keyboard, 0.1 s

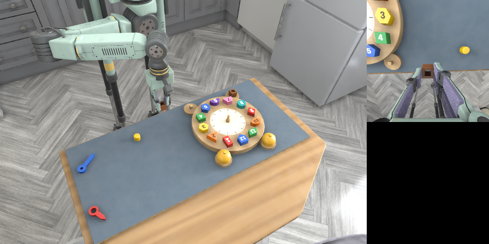R -81 726 729, 0 100 0, -90 0 -44, 25. Base. Camera 838, 0 75 66, 100 0 0

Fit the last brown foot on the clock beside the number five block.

> d24 f2 w12 x9
